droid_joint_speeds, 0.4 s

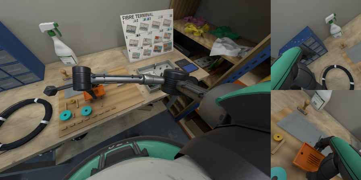R joints 60 11 -75 106 24 -96 72, 416 102 963, -1 0 -100, 99 14 -1, 63, tips 15 8 124, 24 85 125, 7 86 125, -10 42 57, -22 42 51. L joints 93 86 -41 117 89 -105 37, 361 379 1301, 0 -1 -100, -99 -16 0, 96, tips 15 12 123, 21 -106 124, 4 -106 125, -13 -107 122, -28 -104 102. Torso joints 319. Base. Head -18 52. Camera 95 -22 1365, 54 -19 -82, -30 -95 2

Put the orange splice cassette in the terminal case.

[-0.05, 0.66, 0.23, 0.41, 0.20, 0.13, -0.21, 0.50, 0.000, -0.009, 0.000, 0.000, 0.004, 0.002, 0.000, 0.000, 0.000, -0.001, 0.003, -0.002, 0.000, 0.000, 0.000, 0.00, 0.00, 0.00, -0.01, 0.00, 0.00, -0.01, 0.00, 0.000, 0.000, 0.000, 0.000, 0.000, 0.000, 0.000, 0.000, 0.000, 0.000, 0.000, 0.000, 0.000, 0.000, 0.000, -0.003, 0.000, 0.000, 0.000, 0.00, 0.00]
